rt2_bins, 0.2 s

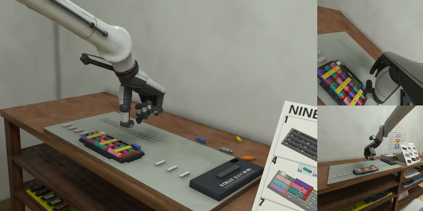R 591 -40 93, -1 0 -100, 99 15 -1, 11, tips 24 43 154, 25 90 156, 9 61 105, -14 57 94, -30 55 84. Base. Camera -110 -701 437, 74 61 -28, 64 -76 5

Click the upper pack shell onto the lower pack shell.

0 111 136 116 128 126 111 235 128 128 128 128 128 128 128 128 128 128 128 128 128 128 128 128 128 128
